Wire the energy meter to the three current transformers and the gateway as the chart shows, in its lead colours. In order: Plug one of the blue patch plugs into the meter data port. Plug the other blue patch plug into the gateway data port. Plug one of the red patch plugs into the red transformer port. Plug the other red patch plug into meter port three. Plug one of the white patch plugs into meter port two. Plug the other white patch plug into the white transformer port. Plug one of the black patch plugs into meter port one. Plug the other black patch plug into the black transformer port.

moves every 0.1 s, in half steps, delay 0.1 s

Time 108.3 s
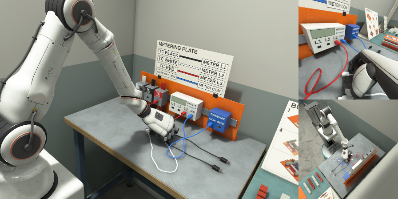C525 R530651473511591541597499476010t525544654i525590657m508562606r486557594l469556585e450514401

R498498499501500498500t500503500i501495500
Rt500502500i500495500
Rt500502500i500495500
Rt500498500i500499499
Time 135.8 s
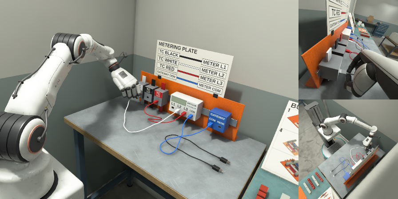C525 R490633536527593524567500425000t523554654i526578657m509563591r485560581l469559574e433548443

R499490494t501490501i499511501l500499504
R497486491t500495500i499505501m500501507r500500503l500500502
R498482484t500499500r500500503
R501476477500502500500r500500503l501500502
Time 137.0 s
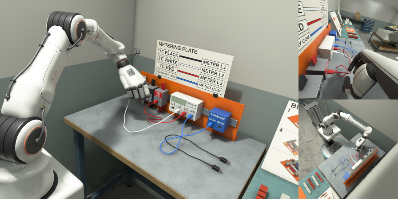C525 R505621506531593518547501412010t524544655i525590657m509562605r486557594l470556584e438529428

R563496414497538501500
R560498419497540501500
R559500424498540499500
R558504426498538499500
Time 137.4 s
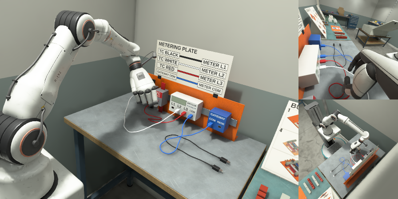C525 R518621488534594508520501402010t524544655i525590657m509562605r486557594l470556584e445528425

R557504427497538501500
R557506427497538501500
R557506430500538500500
R554508432500538500500
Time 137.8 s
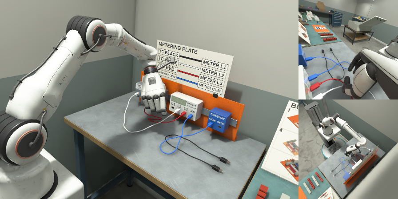C525 R531622472535594497491500400010t524544655i525590657m509562605r486557594l470556584e455531423

R555508431498538499500
R557510430498538499500
R559512431500536500500
R561514428500538500500
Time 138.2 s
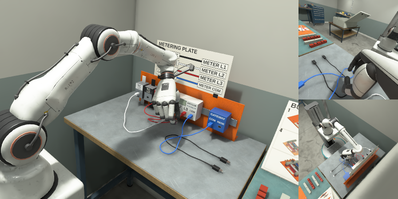C525 R543624457533594487463500407010t524544655i525590657m509562605r486557594l470556584e465536421

R563516424500538500500
R566520421500536500500
R566524421500534500500
R567528422500532500500
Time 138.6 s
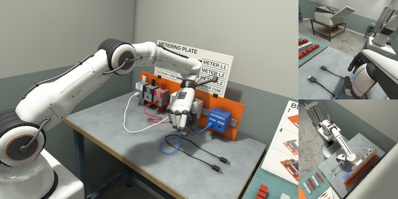C525 R557628440527594479438500422010t524544655i525590657m509562605r486557594l470556584e479545417

R566534424500528500500
R565540425498524499500
R558546433498518499500
R544548450499512497500
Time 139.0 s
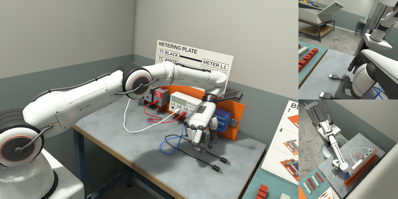C525 R572637423521594474423499436010t524544655i525590657m509562605r486557594l470556584e492562411

R528542468499508497500
R515534484
R506520494
R500508500
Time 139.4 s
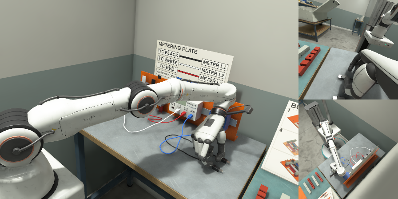C525 R577646417520594472419499441010t524544655i525590657m509562605r486557594l470556584e498576408

hold
hold
hold
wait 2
R496498502
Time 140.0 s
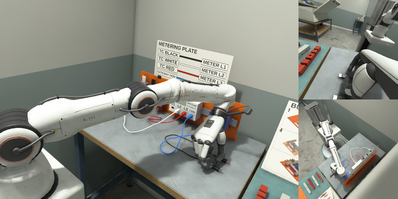C525 R577646417520594472420500440010t524544655i525590657m509562605r486557594l470556584e498577408

hold
hold
hold
R498500499
R501502503
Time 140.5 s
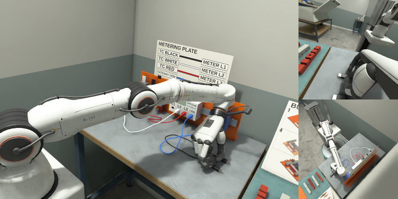C525 R577646417521594472420500440010t524544655i525590657m509562605r486557594l470556584e498577408

R502506504e507552504
R501510503e505546503
R498512499
R497510498
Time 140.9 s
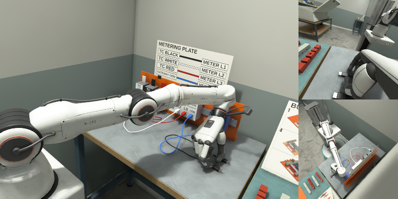C525 R578648418520594473420500440010t524544655i525590657m509562605r486557594l470556584e499585409

R498508499
R498508499
R497506498
R497498498
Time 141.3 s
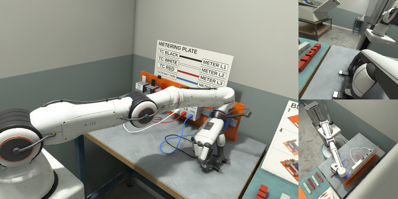C525 R578650418521594472420500440010t525545655i525590657m509562605r486557594l470556584e499586409

hold
hold
hold
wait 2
Rt500503500i501496500
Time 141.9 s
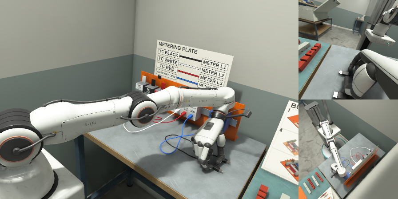C525 R578650418521594472420500440010t525545655i525590657m509562605r486557594l470556584e499586409

R494498498499500502500t500504500i501494500
Rt500504500
Rt500503500i501494500
R497498498t500502500i501494500
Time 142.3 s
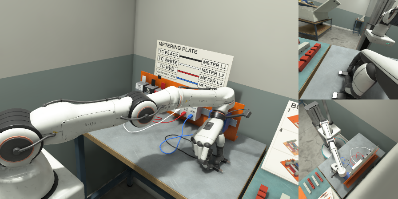C525 R578650418520594472420499440004t525548655i526584657m509562605r486557594l470556584e499586409

R495500497t500503500i500499500
Rt500500499i500498498e500518500
R497500498497500501500t500503498i500496497m500500497r500500497l500500498e502520501
Rt500505497i501493496m500499495r500500496l501500496
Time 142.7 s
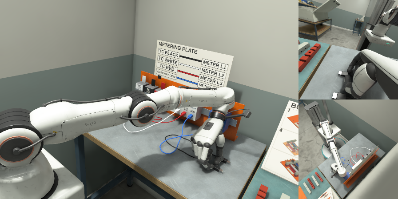C525 R577650418520594472420499440002t525549655i526582657m509562605r486557594l470556584e499586409

R497500498t501506497r500500496l501501496
Rt500507497i501493497m500500495r500500496l501501496
Rm500500495r500500496l501501496
Rr500501496
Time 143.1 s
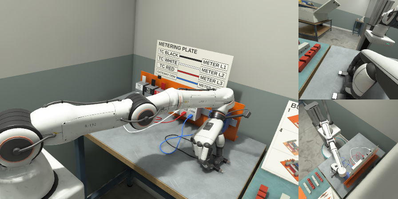C525 R577650418520594471420498440001t525549654i526581656m509562599r486557589l470557579e499588409

Rm500500496r500501496l500501497
R497496498t501508497i502492497m500500496r500501496l500501497
R496488495500498500500t501511495i502489495m500500496r500501496l500501497
R498484496503496495500m500501496r500501496l500501497e491402496
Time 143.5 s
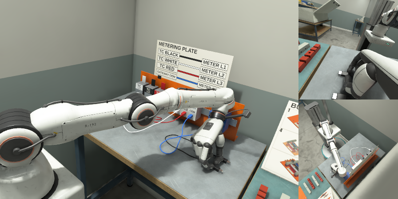C525 R577650418519594471420498440000t525549654i526581656m509562594r486558583l470558575e499588409

R493482503505498492500t501512495i502488494m500501497r499501497
R489474510505498492500m500502498r499502498l500501498
R480456516501492498500m500502498
R473440523499486502500t502512495r500502499
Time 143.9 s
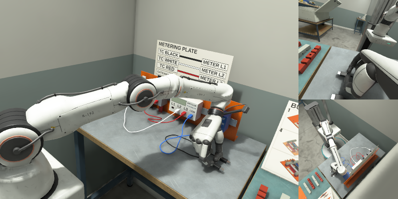C525 R576645418524593473421502438000t524550654i526580657m509563590r486559580l469559572e497571409

R462432533497480505500t502511496i502490495r500502499
R452432541494472506500t502512495i502489494
R448442543494466506500
R451450542494464506500
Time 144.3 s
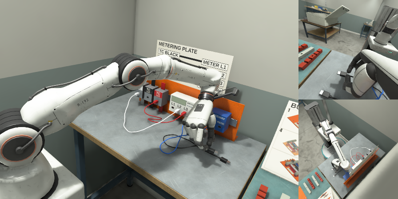C525 R568631426526593475434498425000t525551655i526580657m509564589r486561579l469559572e489555412

R457462537494466506500
R462468537494464506500
R463474535494464506500
R463478535495466504500
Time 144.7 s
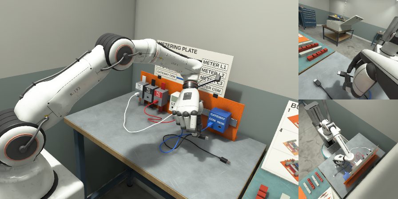C525 R560623435529593479458492410000t524551655i526580657m509564589r486561579l469559572e478541414

R463482535498466503500
R465484535498464503500
R467484536499464502500
R467488536501464503500
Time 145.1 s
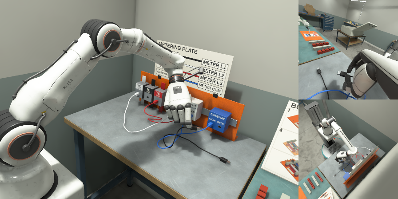C525 R552620444532594485485489402000t524551655i526580657m509564589r486561579l469559572e468532415

R467490536502464504500
R466494538503464502500
R468496539503466502500
R467498540503464502500
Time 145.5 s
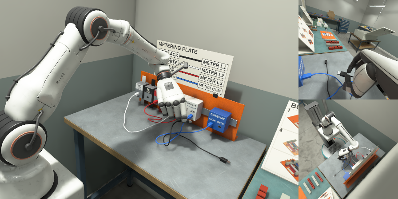C525 R545619453533594495512490401000t524551655i526580657m509564589r486561579l469559572e458524412

R466502545505464503500
R464506548506464502500
R465510554508464503500
R465516561508464503500
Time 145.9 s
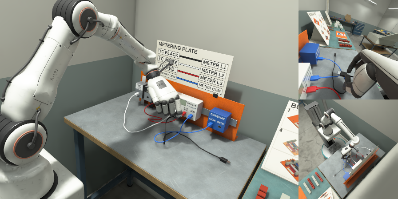C525 R538620464532595507539494408000t524551655i526580657m509564589r486561579l469559572e451518410

R468522572508466503500
R469532580507470504500
R481534576505476503500
R498532565506484502500
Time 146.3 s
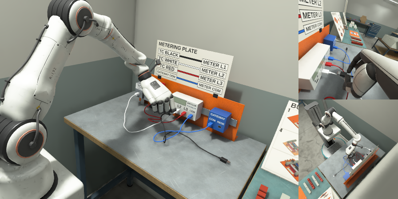C525 R531626481526595518560498420000t524551655i526580657m509564589r486561579l469559572e447518412

R507524548506492499500
R513516532
R511506517504500501500
R505502503t502508496i501492496
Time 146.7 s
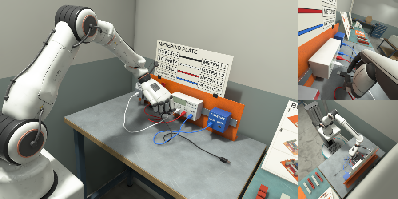C525 R532631492525594521564500423000t524551655i526580657m509564589r486561579l469559572e449524419

Rt502507496i501493496
Rt502505497i501495497
hold
Rt501505498
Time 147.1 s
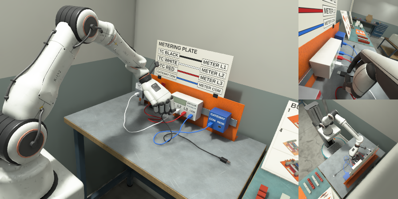C525 R532631492525594522564501423000t525551654i526580657m509564589r486561579l469559572e449524419

hold
R502498497
hold
R502498497
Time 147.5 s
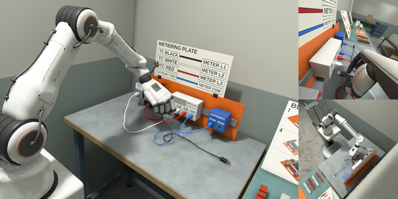C525 R533631492525594522564501423000t525551654i526580657m509564589r486561579l469559572e449524419

hold
hold
R492494490
R484492480
R476488468501498498500
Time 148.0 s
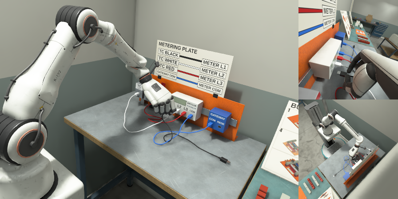C525 R532631491525594522564501423000t525551654i526580657m509564589r486561579l469559572e449523418

R467486455
R455486437502496497500i501494497
R446492425503492495500t502507497i501493497
R445500416504488493500t502508496i501492496
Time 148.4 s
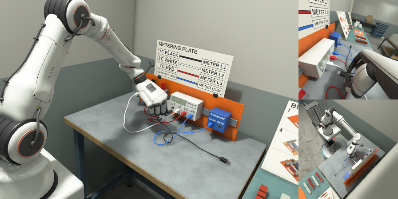C525 R525629482526593524566501425000t525550654i526580657m509564589r486561579l469559572e444516410

R446512417507484493500t502510495i501491495
R449532421508484491500t502511495i502490495
R454548427508486491500t501512494i502489494
R467558448505490496500
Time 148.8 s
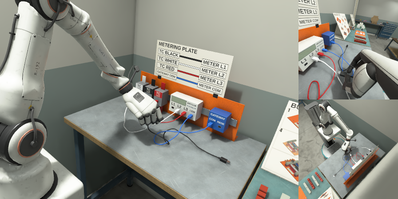C525 R514632465529590532574500433000t525551654i526580657m509564589r486561579l469559572e435506394

R482556469503494499500t502513494i502488493
R492546483i502488494
R497530493t502511495i502489494
R499516497t502510496i502490495
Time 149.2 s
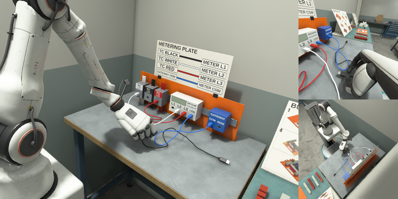C525 R509643458530588537578500437000t524551654i526580657m509564589r486561579l469559572e435507395

Rt501506497i501493497
R499498497i501494497
Rt502506497
hold
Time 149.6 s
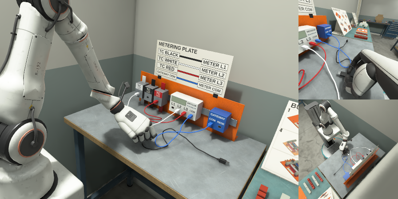C525 R509645458530588537578500437000t524551655i526580657m509564589r486561579l469559572e436507397

hold
R501500498
R501506498
R501510498
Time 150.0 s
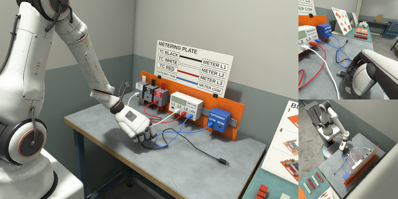C525 R509646458530588537578500437000t525551655i526580657m509564589r486561579l469559572e436507397

R498510499
R498510499
R499510497
R501510498
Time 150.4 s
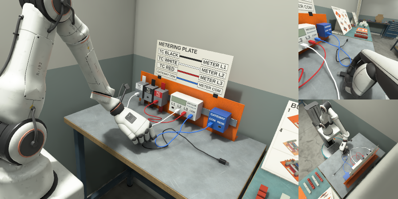C525 R509648458529588536578500437000t526551654i526580657m509564589r486561579l469559572e437508399

R501510498t498501501m500499501l501500501
R499508497t498501501i500498500m500499502r500499502l501499502
R499504497t498499502i500499502m499498517r500496515l501496513
Rt499502502i500498502r500496514
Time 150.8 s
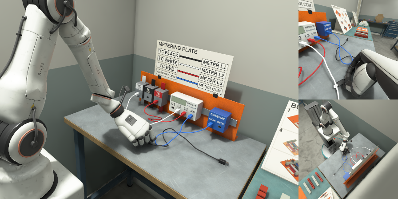C525 R509650457529588537578500437000t525556653i527575655m509563590r486561580l469559572e438509400

Rt499503501i500496500
R501500498i501495499
Rt500504500
hold
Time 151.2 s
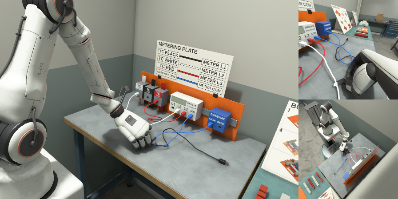C525 R509650457529588537578500437000t525557654i526574658m509562605r486557594l470555585e438509400

hold
Rt499505500i500496498
hold
Rt499506499
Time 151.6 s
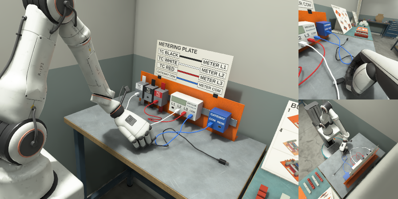C525 R509650458529588537578500437000t525557655i527574658m509562605r486557594l470555585e438509400

R501500498t500502498i501497497
Rt500506496i501493495m500500498r500500498l501500498
Rt501509495i502490494m500499495r500500496l501501496
Rt501511495i502489494r500500496
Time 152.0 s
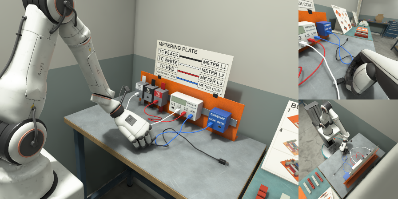C525 R509650458529588537578500437000t525558655i527574658m509562605r486557593l470555584e438509400

R499498497m500500495r500500496l501501496
Rm500500495r500500496l501501496
R501500498r500501496
Rm500500496r500501496l500501497
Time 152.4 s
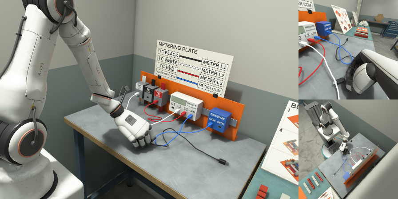C525 R509650458529588537578500437000t525558655i527574657m509562599r486557588l470557579e438509400

Rm500500496r500501496l500501497
Rm500500496r500501496l500501497
Rt501509495i502492494m500500498r500500498
Rt500499498i500501497m500500503r500499503l501499502
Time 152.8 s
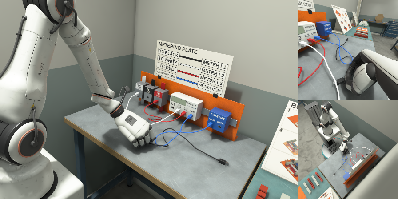C525 R509650458529588537578500437000t525558655i527574657m509562594r486558583l470558575e438509400

Rt500488500i499513499m500500506r500499509l500499505
Rt500483503i498518500m500500506l500499505
Rt500483502i498515501m500500503
Rt500487500m500500503r500500503l500500502
